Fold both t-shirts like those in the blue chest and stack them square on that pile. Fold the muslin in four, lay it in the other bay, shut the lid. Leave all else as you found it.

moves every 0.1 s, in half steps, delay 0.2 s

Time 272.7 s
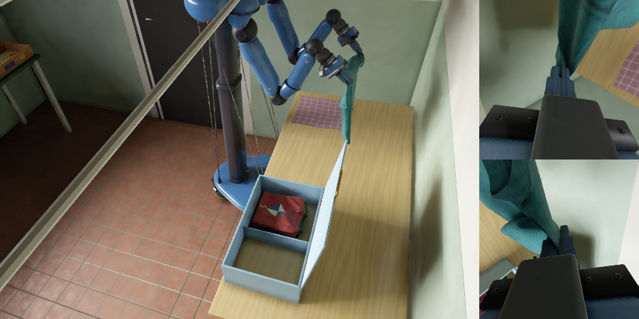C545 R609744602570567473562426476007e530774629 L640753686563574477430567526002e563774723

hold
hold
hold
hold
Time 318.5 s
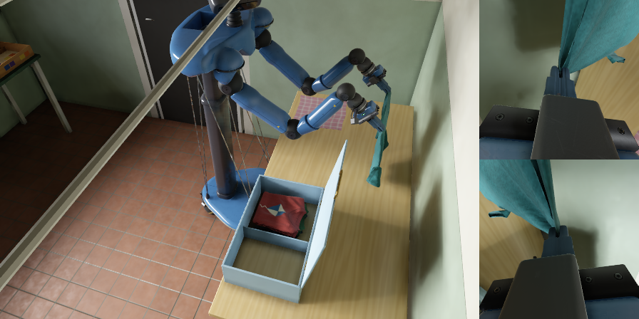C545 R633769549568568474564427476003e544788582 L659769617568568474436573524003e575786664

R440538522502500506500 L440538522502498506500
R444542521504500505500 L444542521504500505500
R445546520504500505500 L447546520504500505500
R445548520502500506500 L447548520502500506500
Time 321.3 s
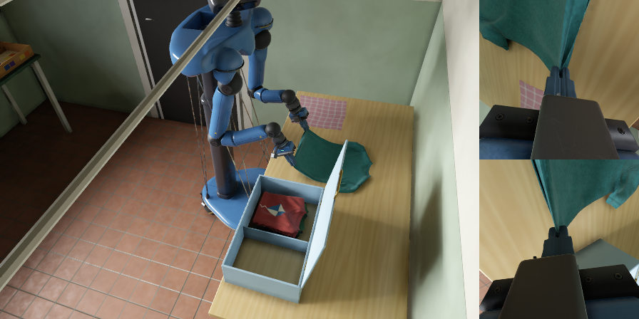C545 R546850583544588483582453468003e449823614 L572850650545588483418548531003e503826720

R453540518501500502500 L453538518
R455536515501500504500 L455538517
R456534515 L455536517501502502500
R457532517 L457532517501502504500
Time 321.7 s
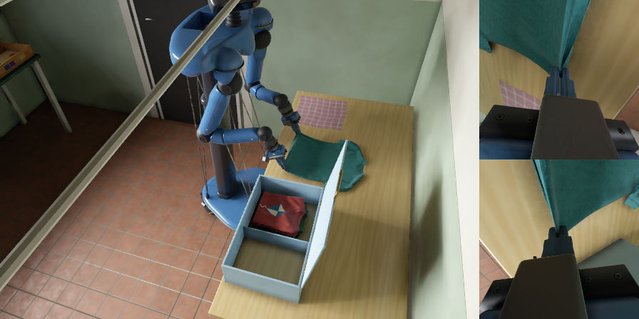C545 R535859587542589484583455468003e435818617 L561859654543589484417546531003e499823731

R461530516501500502500 L463528515
R478518509 L478516509
R492504502 L492506502
L499500498501500502500
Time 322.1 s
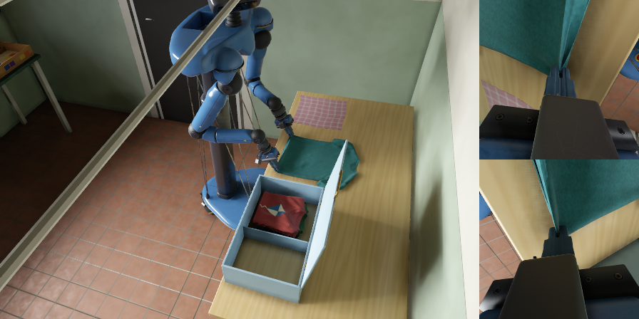C545 R526866590541590484584456468003e424812618 L552866658542590484416545532003e499819742

hold
hold
hold
hold
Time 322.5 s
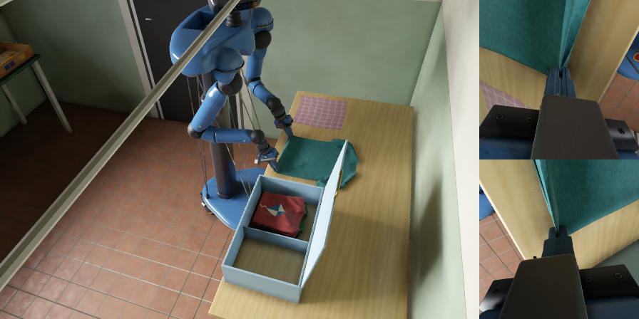C545 R526866590541590484584456468003e424811618 L552866657541590484416544532003e499819741

hold
hold
R500506500 L498506501
R496510501500500500512 L496510501500500500512
R494506502 L494506502
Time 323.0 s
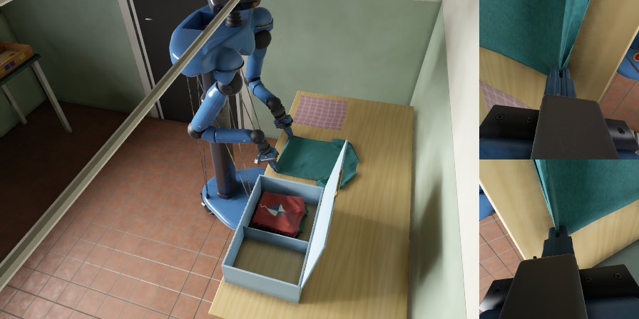C545 R526866590541590484584456468003e424811618 L552866657541590484416544532003e499819741

R492502502500500500519 L492502502500500500520
R489500505 L489498505
R485496506 L485496506
R481494508501500502500 L481494508501500502500
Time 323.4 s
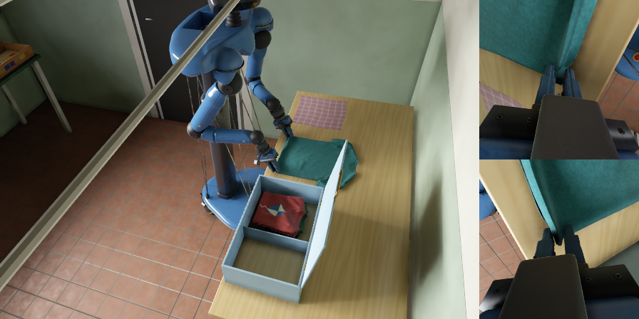C545 R525868591541590484584456468022e423811618 L551867658541590484416544532023e500819742

R481488508503500503504 L481490508501500504503
R483474505503500503500 L483476507502500506500
R487464506501502504503 L488462503500498506503
R500462506504508501500 L502460501495492506500
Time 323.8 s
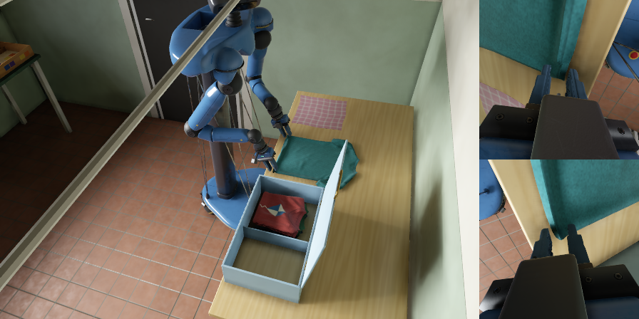C545 R521866592540590485584457467026e420808618 L547866659540590485416543532026e501818745

R512466505510514497503 L520462498491486505503
R520468505512518497500 L530464497488480503500
R521466506512520497504 L532464497487478504503
R521468508511522495500 L534464496485478506500
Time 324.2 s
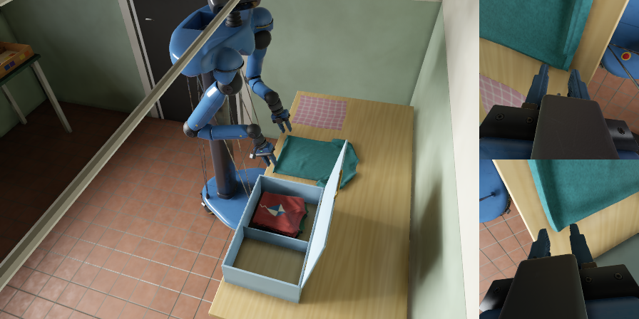C545 R521858594539591486582459461032e420808617 L547858660537592484412540526032e499819744

R522472510513522494500 L537464498485478506503
R520478511513524496500 L539470497487476504500
R520484513514526498503 L543478496487474506500
R523490514512526499500 L546482495490472507500
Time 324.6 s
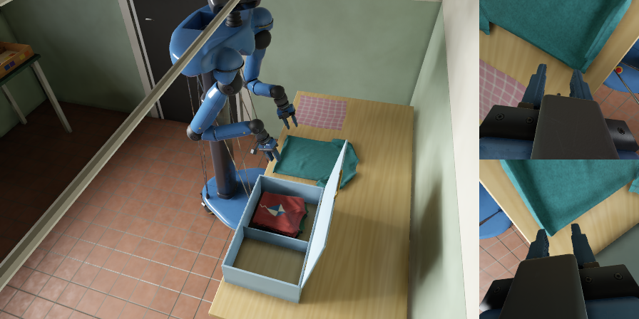C545 R525851595540591488573460444036e424812614 L555850659536591480408538506038e495821736

R521492515513526500500 L549484496492470507500
R521492515515528502500 L551486495494470508500
R522492517515528500500 L551486495494468508503
R522492519515528500500 L553486495494468508500
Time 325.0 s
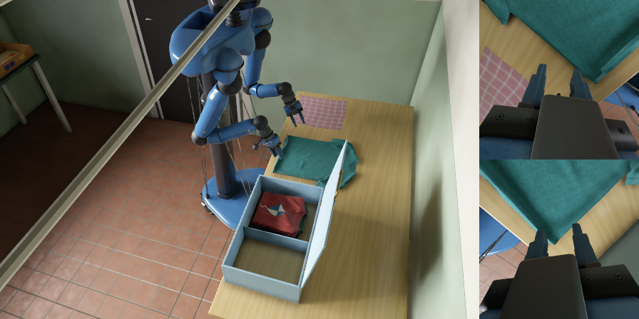C545 R530849598539591489559466427039e430816609 L565845658536591480407533483038e497824726

R522492519515530502503 L555488494494468508504
R522494519515530502500 L557488494492468509500
R523496520513528500500 L557490494492468509500
R521496523513528500500 L557490494494468508500
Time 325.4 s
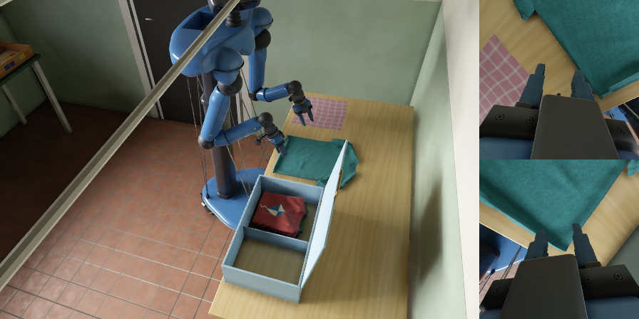C545 R535847602536593491541475412039e439820606 L577842657534593484412525459042e505827714

R521494523515528500500 L556490492494468508500
R521494521515528500500 L558492491493468506500
R519496522515528502500 L558494491493470506503
R517498524513526502503 L556494492494470508500
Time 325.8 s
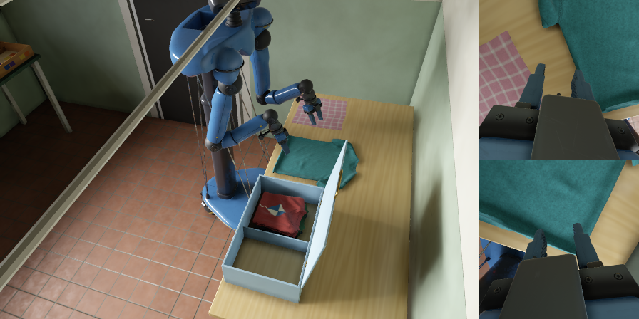C545 R540846607534594493521485403042e447823604 L590840655531594487424517438042e517827704

R517498524513526500500 L556494492494472508500
R517498524513526500500 L556496492493472506500
R517498522513524500504 L553496491493474506504
R515498523513522500500 L550496492493476506500
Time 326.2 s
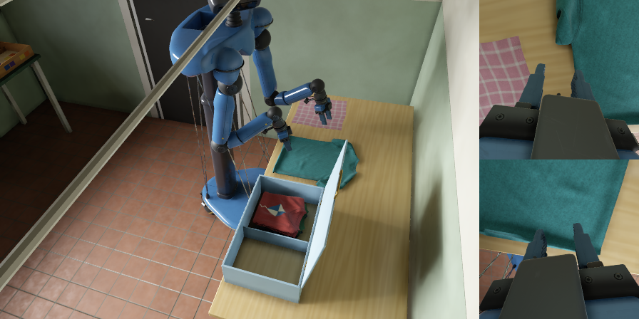C545 R544845612532595495500495400042e454825603 L602839653528595489439509421042e529825697

R513498523511520501500 L550498492493476506500
R513498521508520500500 L548498492495476506500
R512498519508518500500 L542498494497480505500
R507500510506510500500 L524498495497488503500
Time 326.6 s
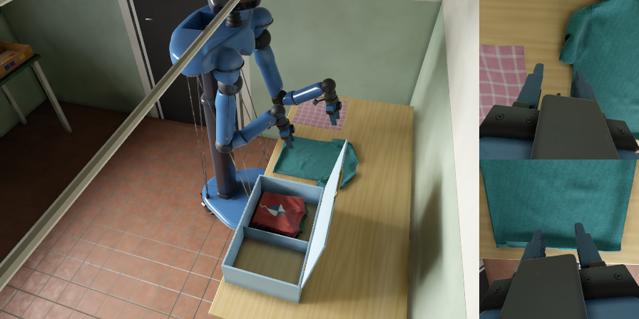C545 R547845617531595498482504402046e460826604 L614839651525596490456502410046e539822692

L508500498
L500500500499500498500
L498498501
hold
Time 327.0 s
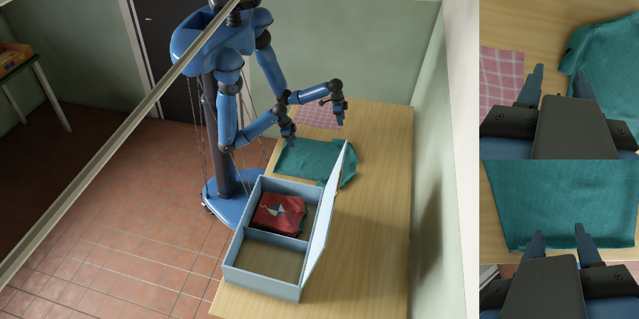C545 R549845619531595500474508404046e462826604 L620839650523597490465499406046e544820690

hold
R502500501 L501500502 B499501498
R502500501 L501500504 B499502496
R502498501500498500500 L502500506500498500500 B499502495
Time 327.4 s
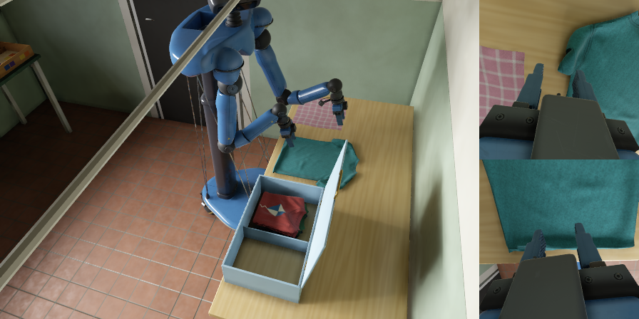C545 R549845619531595500474508404046e462826604 L620839650524597490465500406046e544820690

R504498501500496500500 L502498508500496500500 B499502495
R506500500 L502498508 B498503494
R508500500500498500500 L504500507500498500500 B497504492
R508500500500496500500 L503500510500496500500 B497505490
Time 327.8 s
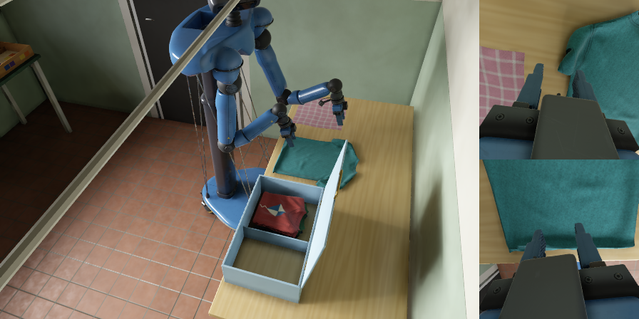C545 R549845620531595500474508404046e462826605 L620839650524597490465500406046e544820690

R507500502500494500500 L503498512500494500500 B497505489
R509498502 L504500513 B497505488
R511498501500496500500 L506500513500496500500 B496506488
R513500500500494500500 L506500513500494500500 B496506487
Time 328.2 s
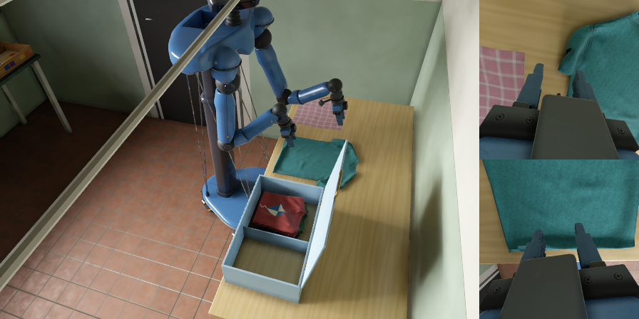C545 R549845620531595500474508404046e462827608 L620838650524597490465499406046e545820691

R513500500500494500500 L505500517500492500500 B496507485
R513500500500492500500 L505500517500492500500 B496507484
R513500500500492500500 L507498517500494500500 B495508483
R515500502500494500500 L508498519500494500500 B495508482
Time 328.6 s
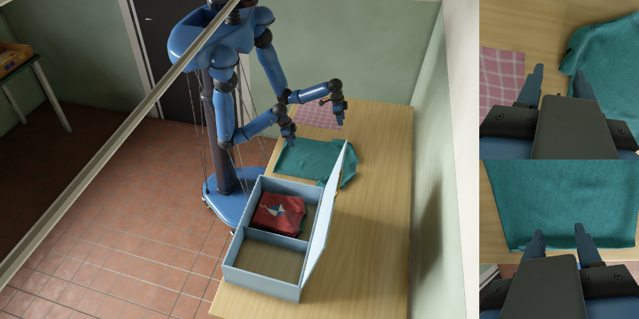C545 R549845620531595500474508404046e461827612 L620839651524597490465499406046e545820692

R515498502500494500500 L506500521500492500500 B495509481
R517498501499492498500 L506500521500492500500 B495509481
R517500501500492500500 L508500521500492500500 B494509480
R517500501500490500500 L509500522500492500500 B494509479
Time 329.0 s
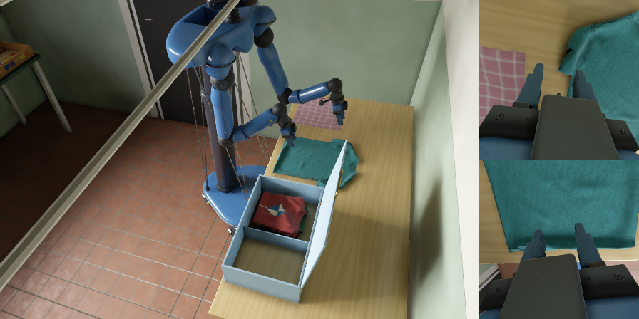C545 R549845620531595500474508404046e461827618 L620839651524597490465499406046e546820694

R517498501500490500500 L507498523502490499500 B494510478
R519498501500492500500 L507498523502490499500 B494511478
R519500501500492500500 L509500522500492500500 B493511478
R520500503500490500500 L509502524500492500500 B493510477
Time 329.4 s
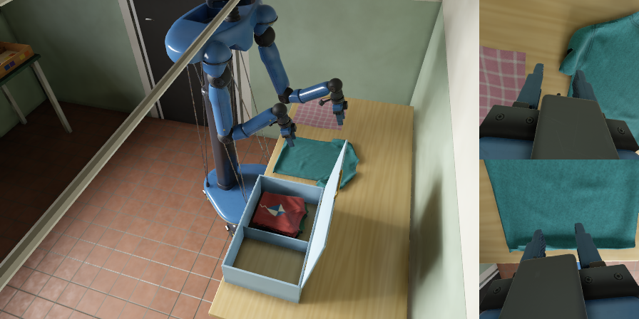C545 R550845620531595500474508404046e461827623 L620838651524597491465500406046e548820695

R520500503500490500500 L507500525500490500500 B494510477
R519500501500490500500 L507498523500490500500 B494511476
R520498498499490498500 L509500524500490500500 B493512476
R521500500500490500500 L510500526500490500500 B493511476
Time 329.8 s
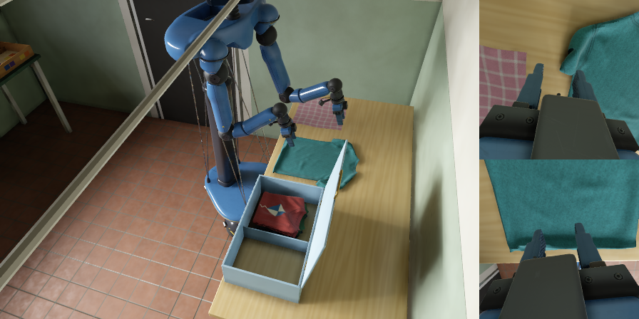C545 R550845620531595500474508404046e462827629 L620839651524597491465500406046e549821697

R520498503500490500500 L510498526500490500500 B493511476
R520498503500490500500 L509498524500490500500 B493511476
R519500501500492500500 L507500525500490500500 B493512475
R521500502500490500500 L509500524500490500500 B494511476
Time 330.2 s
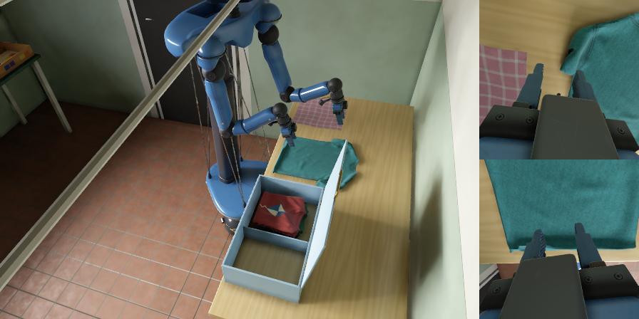C545 R550845620531595500475508404046e463827635 L620839652524597491465499406046e550821699

R521500502500490500500 L509500524500490500500 B494511476
R520500503500490500500 L509500524500490500500 B493511476
R519500501500490500500 L509500524500490500500 B493511476
R519498501499490498500 L507498525500490500500 B493511477
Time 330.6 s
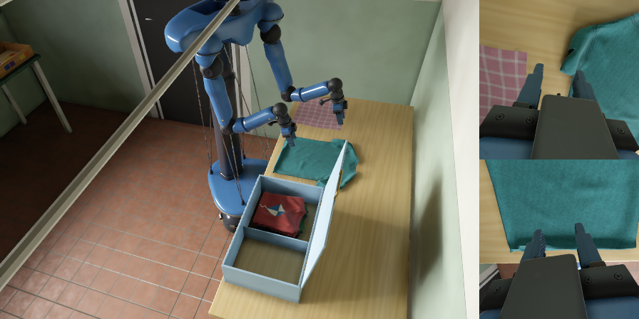C545 R550845620531595500475508404046e464826641 L620839652524597490465499406046e552821701

R519498501499492498500 L507498525502492499500 B494510477
R519498501500492500500 L509500522502492499500 B494510478
R517500501500492500500 L508500521500490500500 B494510478
R517500501500492500500 L508500521500490500500 B494510479
